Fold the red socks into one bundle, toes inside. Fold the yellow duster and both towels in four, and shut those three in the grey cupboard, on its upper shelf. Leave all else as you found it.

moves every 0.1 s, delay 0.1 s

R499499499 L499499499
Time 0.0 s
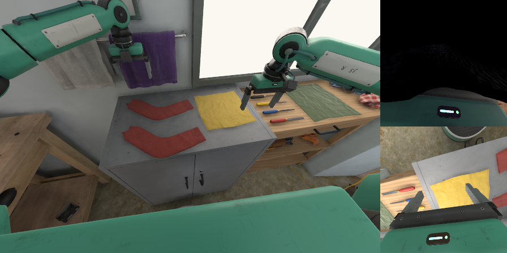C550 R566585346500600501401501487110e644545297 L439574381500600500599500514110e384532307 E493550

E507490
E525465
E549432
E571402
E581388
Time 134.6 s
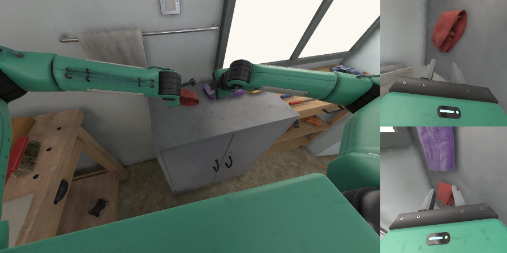C550 R525592385472570565519571432043e628554321 L478593373490571570519571432041e397531309 E488550

hold
hold
hold
hold
hold
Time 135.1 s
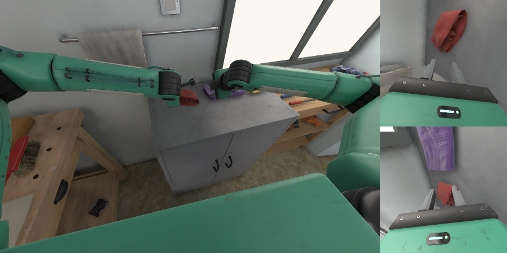C550 R525592385472570565519571432043e628555321 L478593373490571570519571432041e397531309 E488550

hold
E507493
E529471
E557443
E577422
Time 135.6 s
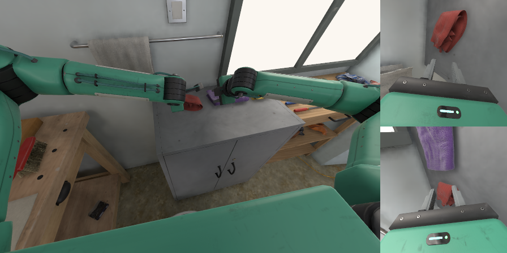C547 R534593383477570567515571431043e634556312 L487594373494571571515571431041e402532314 E492547

E577422
E556444
hold
hold
hold
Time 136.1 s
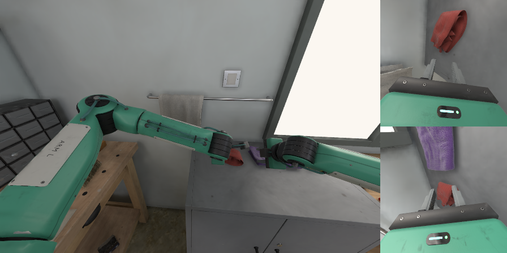C529 R580600362498570571493571430043e652562264 L532601368516571569492571430041e433539338 E510528

hold
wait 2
R489492501 L489492501500500500503
R479484503 L478484503
R468476506500501499500 L467476506500499500500
R462472509500501498503e477484537 L462471509500498501500
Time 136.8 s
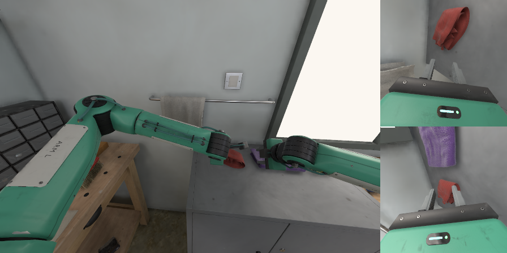C528 R577597362499570571492571430043e650561267 L528598368517571569492571430044e429538338 E510528

R460470511500501498500e474480538 L460469511
R463470511e471482536 L461470511501499501500
R464471512500501499500e471483533 L463471512501499502503
R465471513500501499500e468481532 L464471513
R466472514500501499500 L465472514500498501500
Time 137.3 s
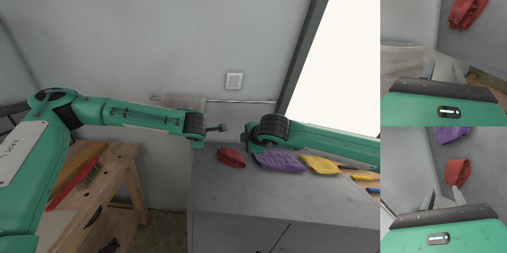C528 R557582368502571571492571430046e637552285 L508582374514571570492571430044e409531331 E510528

R467473515500501499503 L466473514500498501500
R469474516500501499500 L468473515e476494486
R471474517501501498500 L469474516500499501500
R471474517 L470474516501498501500
R472475517500501499500 L471475517501498501503
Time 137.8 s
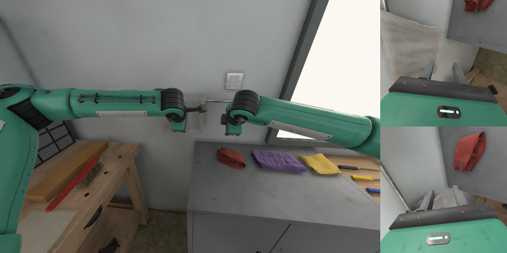C528 R540568377505571570493571430049e620543299 L490568382511571570492570429047e394528323 E510528

R474476518500501499500e465484516 L472475518
R475476519501501499503e466484513 L473476518500499501503
R476477521 L475476520
R477477525501500500503 L476477524e494498495
R480478530 L479479529
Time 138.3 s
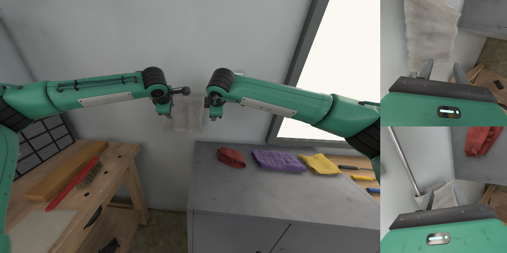C528 R526554388508571570493571430052e602534307 L475555393509571570493571429052e386527317 E510528

R482479533 L481479533501500501503
R485482533 L484481534
R487483531 L487483531
R491486525 L491487524
R495490517501500500503 L494491517
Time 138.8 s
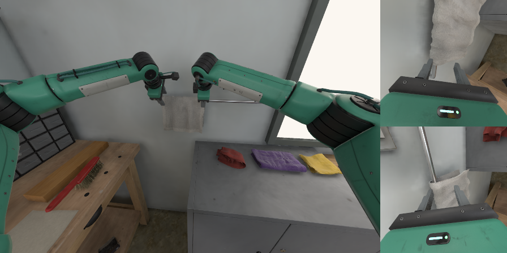C528 R515545405508571570493570429054e583531312 L465545410508571570492571430055e388527318 E510528

R499495508 L498494508
hold
hold
hold
hold
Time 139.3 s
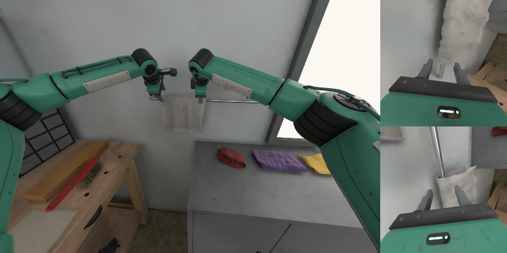C528 R514542410508571570493571430057e577530313 L463543415508571570492571430055e389527319 E510528

L500499499
hold
hold
R501498498
hold
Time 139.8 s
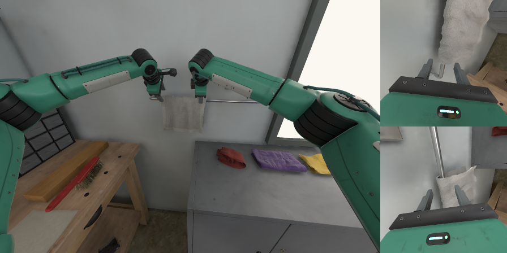C528 R514543410508571570493571430057e577530313 L463543415508571570492571430055e389527319 E510528

hold
R502499498 L502499498
L503498498
L503498498
R502498498 Le503497501
hold
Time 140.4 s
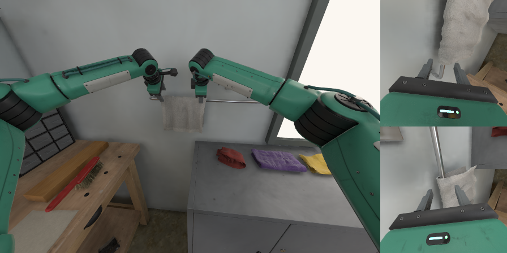C528 R514542410508571570493571430057e577530313 L463543415508571570492571430055e389527319 E510528

R501499498
R501502501 L501502501
R502508507 L502509507
R503514512500500500497 L503514512
R503515514 L503515513
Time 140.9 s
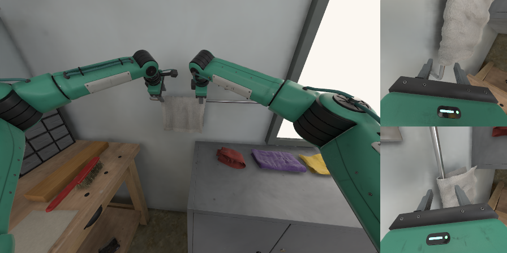C528 R514544412508571570493571430057e577531313 L464545417508571570492571430055e390527320 E510528

R502512512500500500497 L502512512500499500497
R502509508 L501509509
R502506505 L502506505
R502503502
R501500499 L501499499
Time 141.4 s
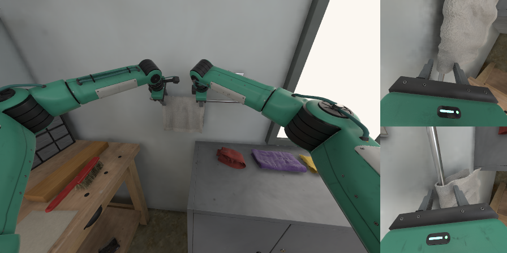C528 R515551418508571570493570429051e574535315 L464552423507571570493571430052e393530323 E510528

hold
R501498498501500500497 L501498498500500500497
hold
R501499499500500500497 L502499499500500500497
L501499499
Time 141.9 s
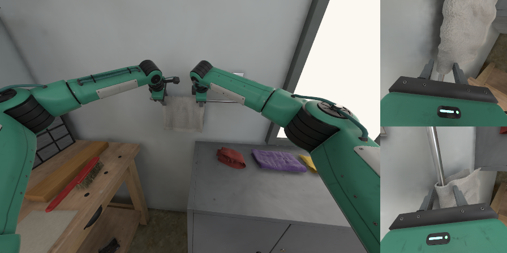C528 R515551418508571570493571430048e574535315 L464552423507571570493571430049e393530323 E510528

R501499498500500500497 L501499499500500500497
hold
R501499498500500500497 L501498498500500500497
hold
R501498498500500500497 L501498498501500500497
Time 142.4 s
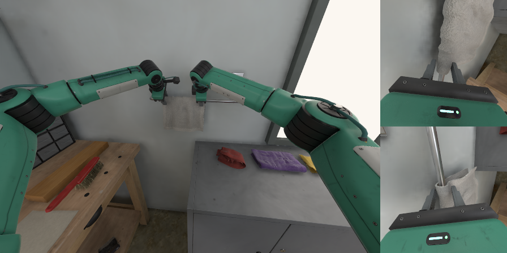C528 R515551418508571570493571430040e574535315 L464552423508571570493570429040e393530323 E510528

hold
hold
R501499499501500501497 L501499499500501500497
hold
R501499498500500500497 L500499498500500500497
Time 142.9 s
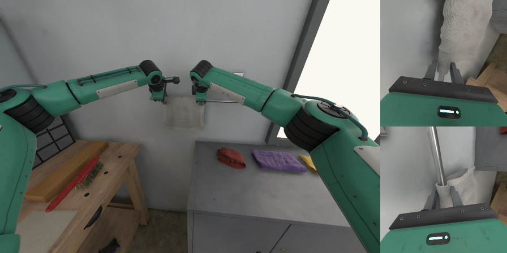C528 R515551418508571570493571430034e574535315 L464552423508570570492571430034e393530323 E510528

hold
R501499498500500500497 L501498498500500500497
hold
R501499499500500500497 L501499499500500500497
L501499499
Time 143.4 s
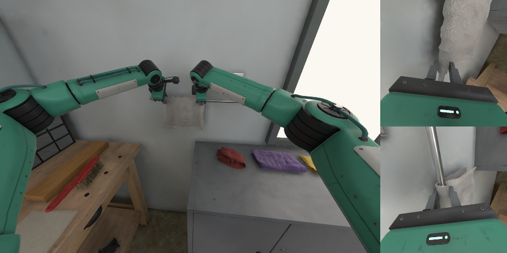C528 R515551418508571570493571430025e574535315 L464552423508571570493571430026e393530323 E510528

R501499498500500500497 L501499499500500500497
hold
R501498499
R501498499501500500497 L501499498500500501497
hold
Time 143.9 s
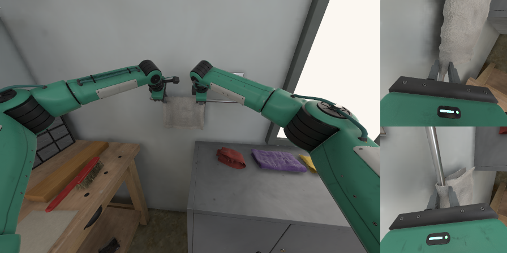C528 R515551418508571570493570429023e574535315 L464552423508571570493571430023e393530323 E510528

R501498499500500500497 L501499499500500500497
hold
R501498499501500500497 L501499498500500500497
hold
hold
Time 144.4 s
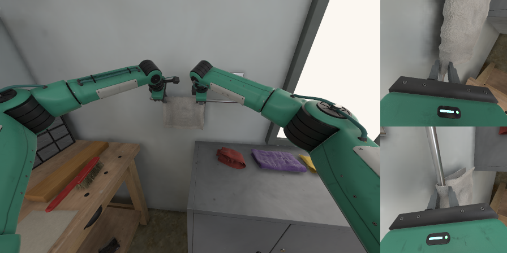C528 R515551418508571570493571429022e574535315 L464552423508571570492571430022e393530323 E510528

hold
R501497498 L501498497
R501495496 L501496496
R501494495 L501495495
R500493494 L500494493
R500492493 L500493492
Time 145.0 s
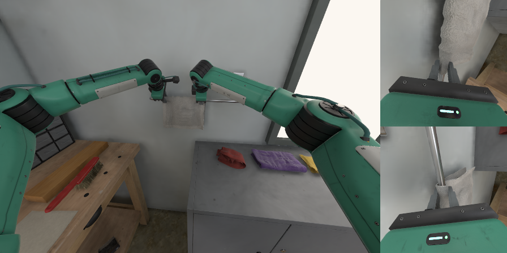C528 R515551417508571570493571430022e575535314 L464551422508571570492570429022e392530322 E510528

R501492493 L500493493
R501493494 L500494494500500500497
R501495496 L500495495500500500497
R501496497500500501497 L501497497500500500497
R501497497500500501497 L501497497500500500497e502497499
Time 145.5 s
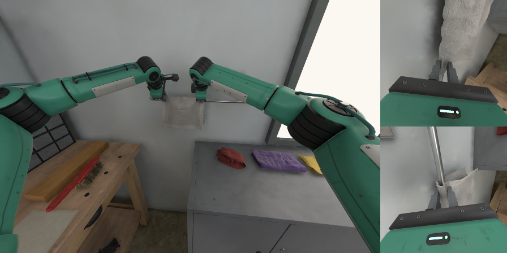C528 R515548415508571570493571430020e575534314 L464549420508571570493571430016e391529322 E510528

R501497496500500500497 L501496496500500500497
R501496496500500500497 L500495495
R501497497 L500496496500500500497
R501499498500500500497 L501498497
L501499498500500501497
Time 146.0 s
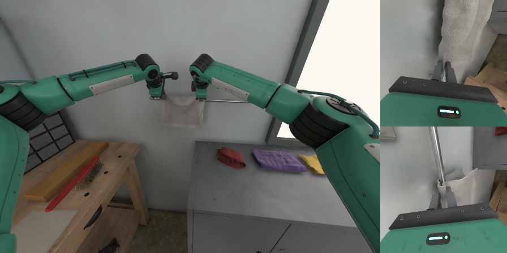C528 R515546414507571570493571430015e576533314 L464547419508571570493571430011e391528321 E510528

R501500498500500500497
L501499499500500500497
R501499499501501500494
R501498499 L501498498
R501497498500500500500 L501497498
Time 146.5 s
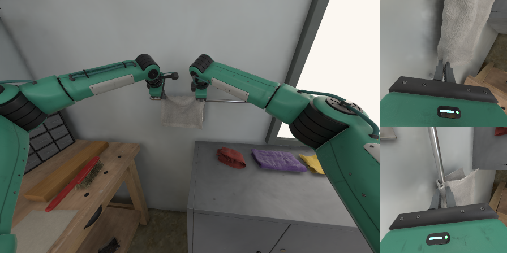C528 R514546414508571570492571430013e576533314 L464547419508571570492571430005e391528321 E510528

R501496498 L501496498
R501495497500500500495 L501495497500500500504
R501493497500500500504 L501493496
R501492497501500500504 L500492496
R501494497 L500494497
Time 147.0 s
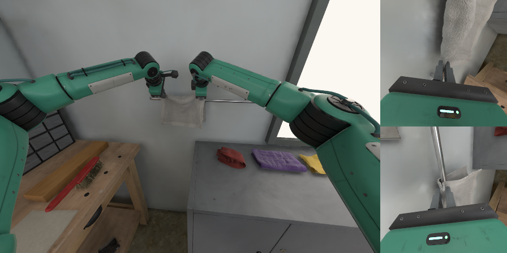C528 R515544413508571570493571429012e576532313 L464545418508571570493570429006e391527320 E510528

hold
R501499498 L501498499
hold
hold
hold
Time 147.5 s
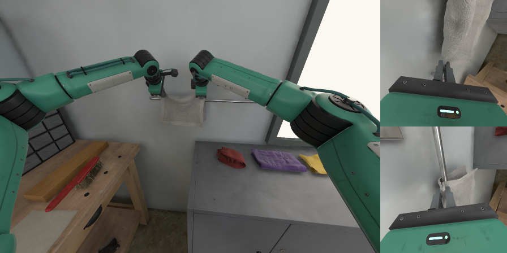C528 R514543413508570571493571430012e576531313 L464544418508571570493570429006e391527320 E510528

hold
hold
R501498498 L501497498
R501490496 L500491496
R501480494 L500482494
